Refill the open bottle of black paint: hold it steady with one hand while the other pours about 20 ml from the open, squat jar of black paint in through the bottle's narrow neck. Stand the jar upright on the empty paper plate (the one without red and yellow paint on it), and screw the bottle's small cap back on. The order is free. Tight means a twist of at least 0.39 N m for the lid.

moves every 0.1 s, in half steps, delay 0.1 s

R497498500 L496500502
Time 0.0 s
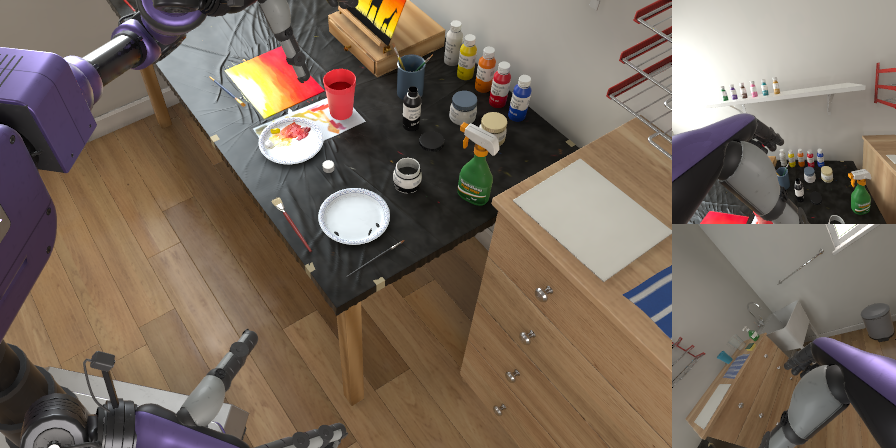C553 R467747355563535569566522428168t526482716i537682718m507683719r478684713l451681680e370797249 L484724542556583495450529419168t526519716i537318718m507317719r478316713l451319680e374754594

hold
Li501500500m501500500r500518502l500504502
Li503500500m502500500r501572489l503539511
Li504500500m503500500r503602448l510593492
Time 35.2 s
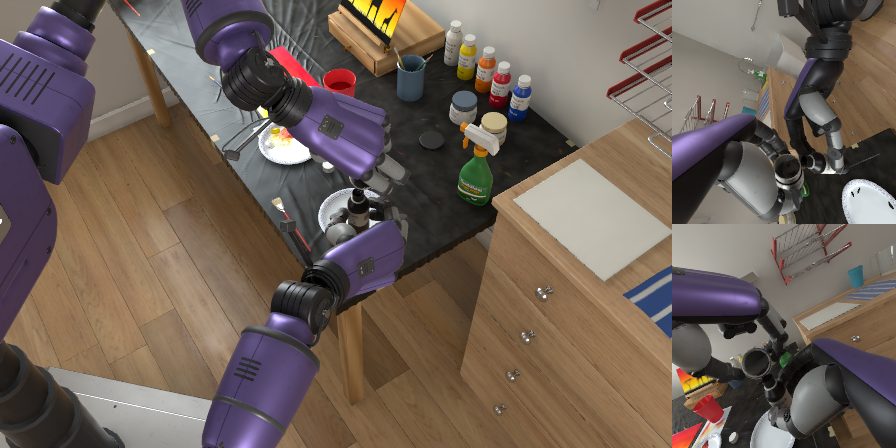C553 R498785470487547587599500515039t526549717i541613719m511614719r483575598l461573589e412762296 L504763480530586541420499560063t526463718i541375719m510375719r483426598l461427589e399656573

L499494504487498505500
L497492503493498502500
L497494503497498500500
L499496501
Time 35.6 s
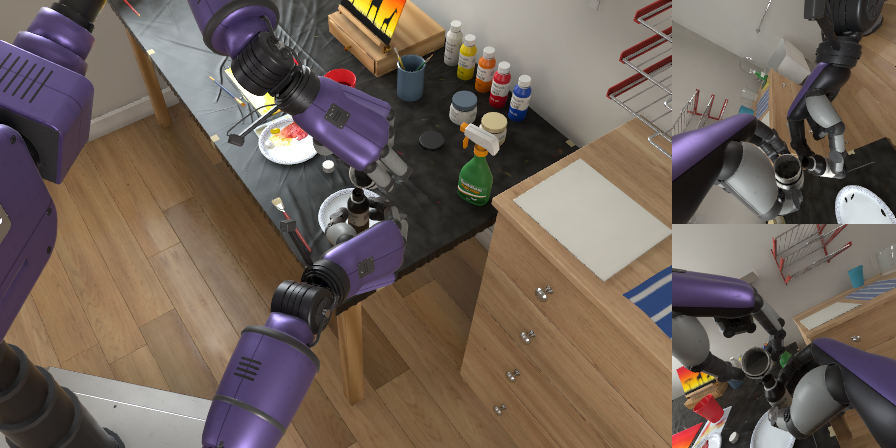C553 R498785470487547587599500515039t526549717i541613719m511614719r483575598l461573589e412762296 L504762480526590534420500560063t526463718i541375719m510375719r483426598l461427589e396660578

L499496501500500500500
hold
hold
hold
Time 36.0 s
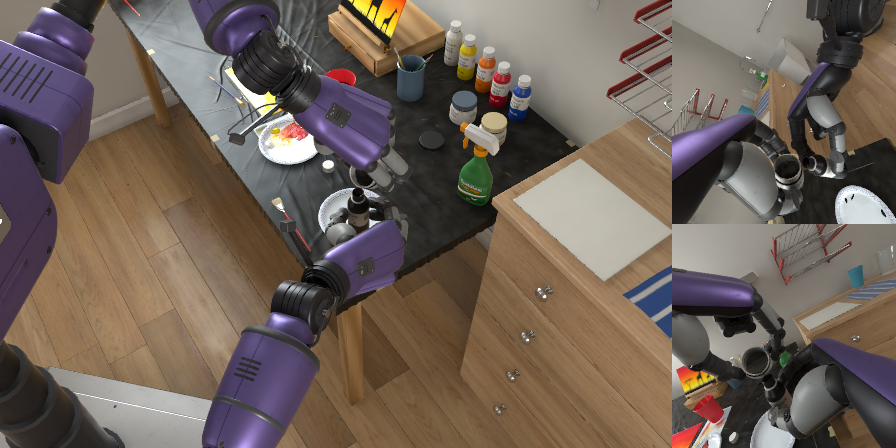C553 R498785470487547587599500515039t526549717i541613719m511614719r483575598l461573589e412762296 L504762480525591534420500560063t526463718i541375719m510375719r483426598l461427589e396660578

hold
hold
hold
hold
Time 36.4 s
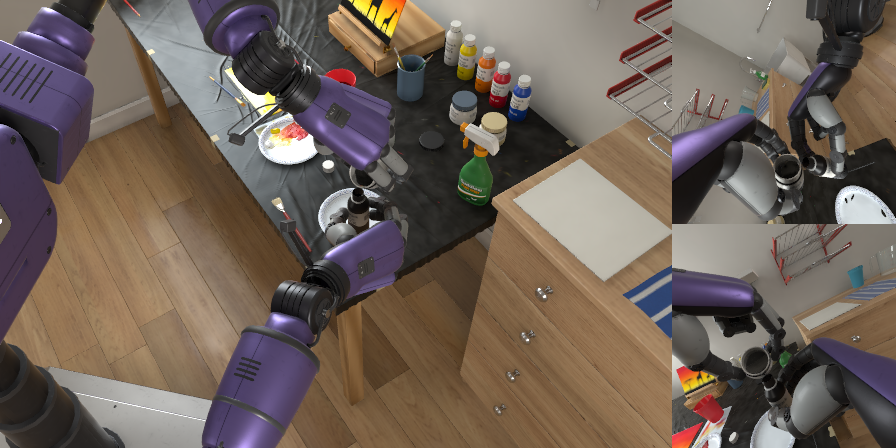C553 R498785470487547587599500515039t526549717i541613719m511614719r483575598l461573589e412762296 L504762480526590534420500560063t526463718i541375719m510375719r483426598l461427589e396660578

hold
hold
hold
L497496503499500501500
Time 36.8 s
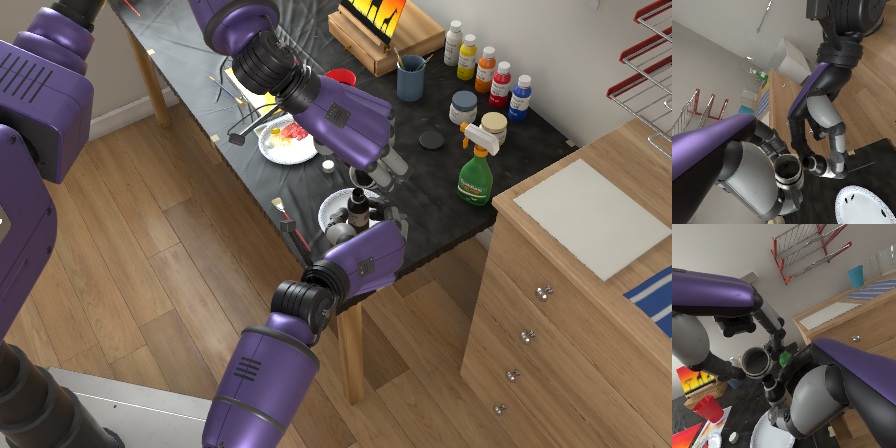C553 R498785470487547587599500515039t526549717i541613719m511614719r483575598l461573589e412762296 L504762480526590534420500560063t526463718i541375719m510375719r483426598l461427589e396660578

L496496507
L495492512496498502500
L491490519492494503500
L491486527487492505500
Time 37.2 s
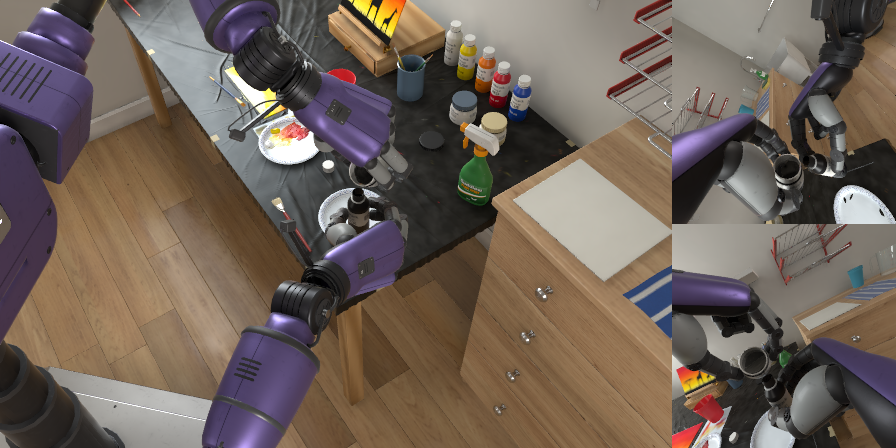C553 R498785470487547587599500515039t526549717i541613719m511614719r483575598l461573589e412762296 L504762481524592532419501559063t526463718i541375719m510375719r483426598l461427589e394662580

L489490536483490506500
L489496542479488508500
L488506546478486510500
L490518547475484513500
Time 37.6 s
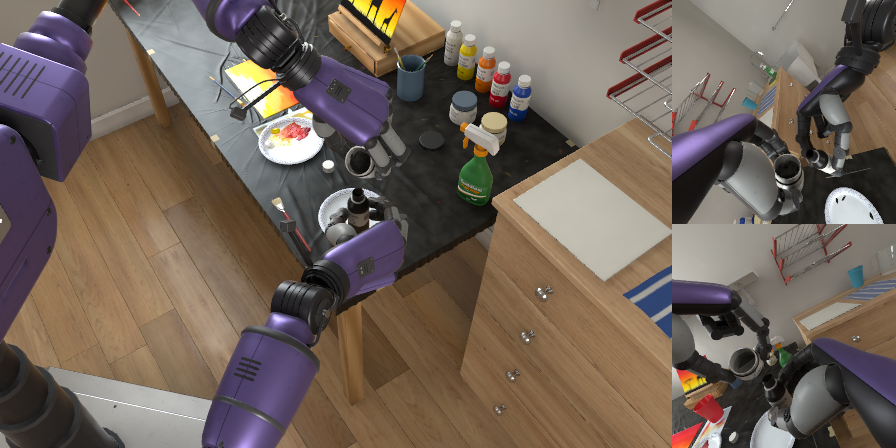C553 R498785470487547587599500515039t526549717i541613719m511614719r483575598l461573589e412762296 L502761487518596520415505553063t526463718i541375719m510375719r483426598l461427589e387675589

L489534544474482514500
L491548543475482513500
L491554540476482511500
L489556536476484511500
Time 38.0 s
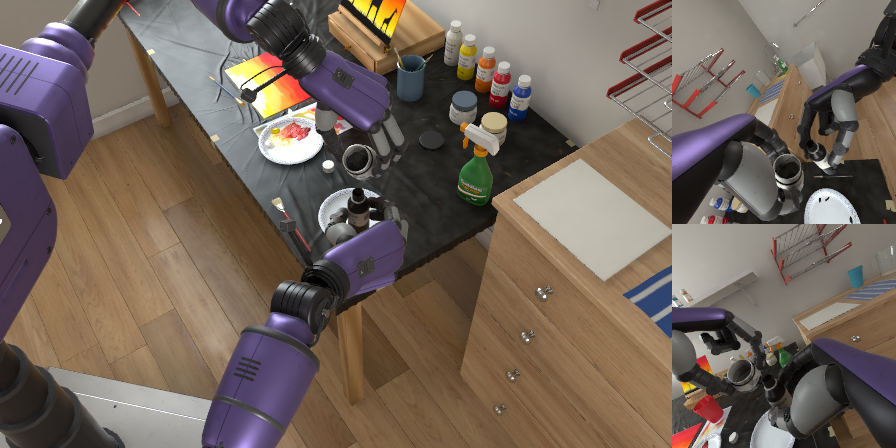C553 R498785470487547587599500515039t526549717i541613719m511614719r483575598l461573589e412762296 L500770494508600500409507541063t526463718i541375719m510375719r483426598l461427589e379703599

L489558533478484512500e487552505
L489562533477484514500e480536504
L487566532475484513500e477532501
L490568532475484513500e477538498
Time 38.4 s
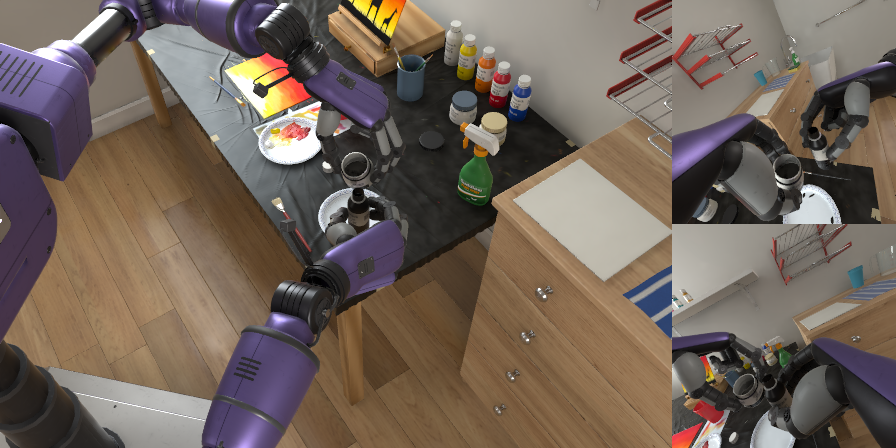C553 R498785470487547587599500515039t526549717i541613719m511614719r483575598l461573589e412762296 L498782499501598480405507529063t526463718i541375719m510375719r483426598l461427589e371735600

L489572527475486513500e480536495
L491572524478486510500e485532492
R494500500 L490574520481488509500
L491576519485490508500
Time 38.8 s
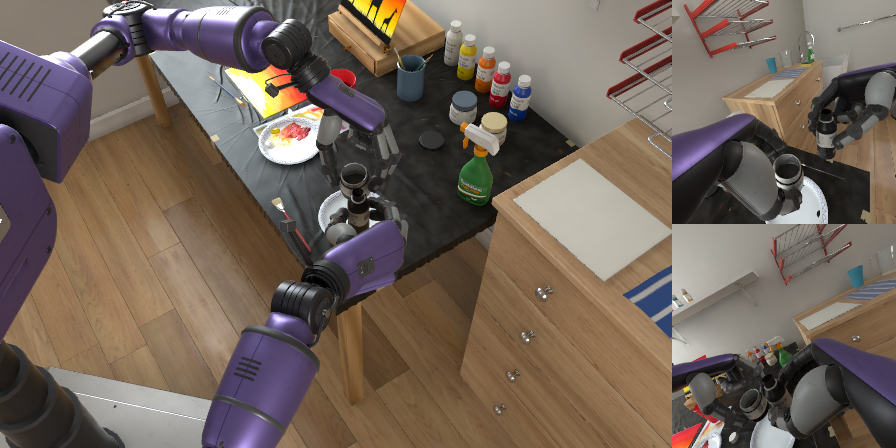C553 R498785470487547587599500515039t526549717i541613719m511614719r483575598l461573589e412762296 L497798504497592462402504517063t526463718i541375719m510375719r483426598l461427589e359754597

L492574517489492506500
L492570515490492505500
L494560513493494502500
L492550509496494502500
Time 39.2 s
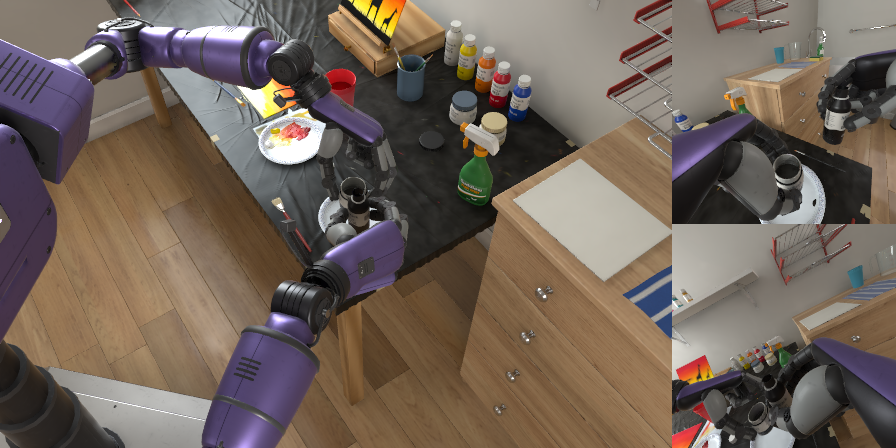C553 R498785470487547587599500515039t526549717i541613719m511614719r483575598l461573589e412762296 L496814507494588452401500512063t526463718i541375719m510375719r483426598l461427589e353764595

L495532506
L494520503500498500500
L496510502500498500500
hold
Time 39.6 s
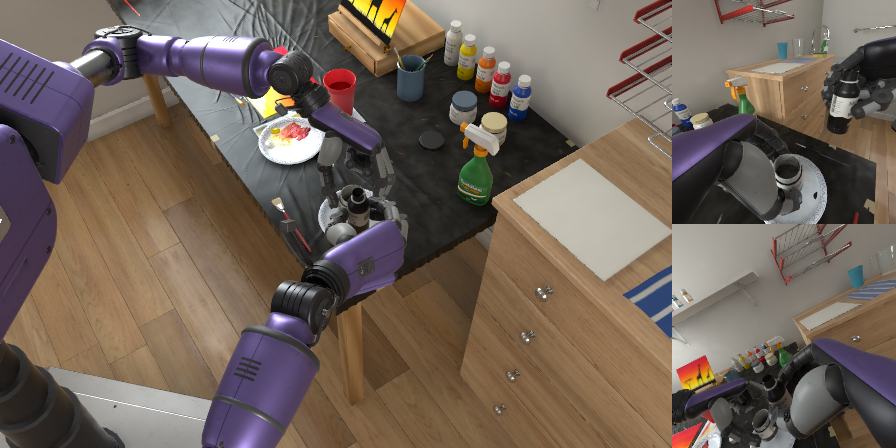C553 R498785470487547587599500515039t526549717i541613719m511614719r483575598l461573589e412762296 L495821508495586450401500510063t526463718i541375719m510375719r483426598l461427589e350768593

hold
hold
Rt504523494
hold
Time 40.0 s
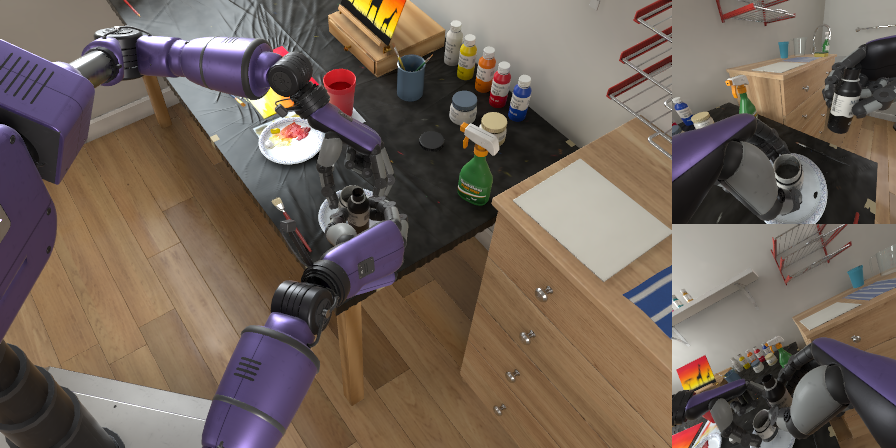C553 R498785470487547587599500515039t526549717i541613719m511614719r483575598l461573589e412762296 L495821508495587450400500509063t526463718i541375719m510375719r483426598l461427589e349768593

L497498497
hold
hold
hold
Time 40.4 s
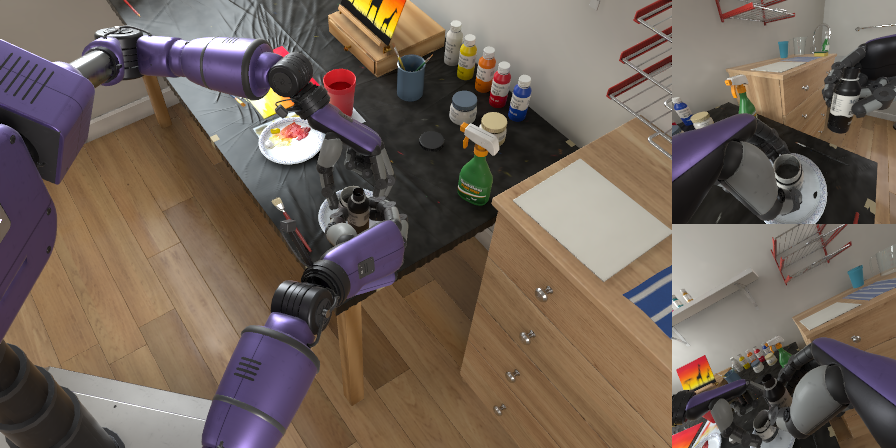C553 R498785470487547587599500515039t527548718i541613719m511614719r483575598l461573589e412762296 L495822508495587450400500510063t526463718i541375719m510375719r483426598l461427589e350768593

hold
hold
hold
hold
